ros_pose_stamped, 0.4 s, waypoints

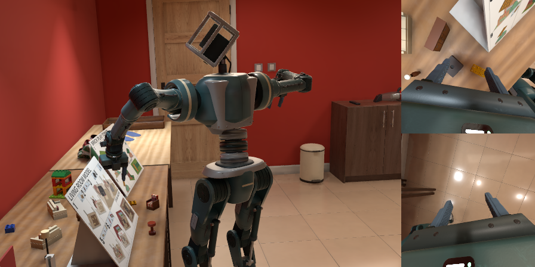R 407 -663 277, 35 0 -93, -1 -100 -1, 76. L 163 491 118, 33 -1 -94, -8 -100 -2, 82. Base. Camera -1413 1050 672, 82 -53 -22, -55 -84 -4
right_pose: {position: {x: 0.4072, y: -0.6632, z: 0.2766}, orientation: {x: -0.984, y: 0.006, z: -0.180, w: 0.003}}
right_gripper: {position: 0.0755}
left_pose: {position: {x: 0.1630, y: 0.4912, z: 0.1185}, orientation: {x: -0.985, y: 0.043, z: -0.166, w: 0.004}}
left_gripper: {position: 0.0816}
base: {forward: 0.0000, left: 0.0000, turn_left: 0.000}

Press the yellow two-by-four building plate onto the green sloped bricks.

right_pose: {position: {x: 0.4072, y: -0.6631, z: 0.2761}, orientation: {x: -0.984, y: 0.006, z: -0.180, w: 0.003}}
left_pose: {position: {x: 0.1245, y: 0.4475, z: 0.0579}, orientation: {x: -0.973, y: 0.169, z: -0.154, w: -0.023}}
base: {forward: 0.0000, left: 0.0002, turn_left: 0.000}
